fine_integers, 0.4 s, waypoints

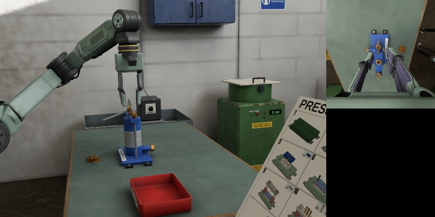R 689 -62 210, 0 0 -100, -100 -3 0, 36. Base. Camera 582 -1113 370, 19 96 -18, 98 -20 -3
68870,-6182,21005,-22567,21793,-6,3553,0,0,0

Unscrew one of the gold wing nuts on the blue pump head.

69643,-7424,17746,-22564,21796,15,3553,15,-16,-1
